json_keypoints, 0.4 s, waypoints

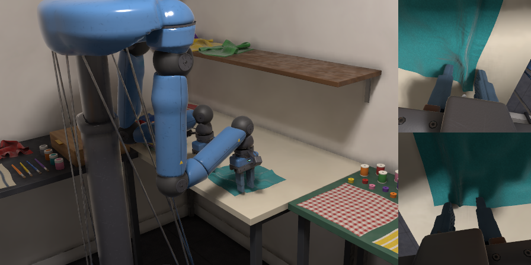R 344 -122 27, 4 1 -100, 97 25 4, 34. L 278 72 26, 4 1 -100, -97 -25 -4, 34. Base. Camera -301 -1428 766, 32 88 -34, 93 -36 -5
{"right": {"points": [338.9, -123.0, 146.6, 317.8, -129.2, 25.5, 370.1, -115.4, 27.8]}, "left": {"points": [273.6, 70.4, 145.7, 252.2, 65.5, 24.7, 304.5, 78.8, 27.0]}, "base": [0.0, 0.0, 0.000]}

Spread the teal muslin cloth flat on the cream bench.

{"right": {"points": [329.7, -126.2, 170.7, 317.0, -129.7, 48.4, 368.9, -116.0, 54.6]}, "left": {"points": [263.9, 68.3, 169.7, 251.6, 65.4, 47.3, 303.6, 78.6, 53.7]}, "base": [0.1, -0.3, -0.001]}
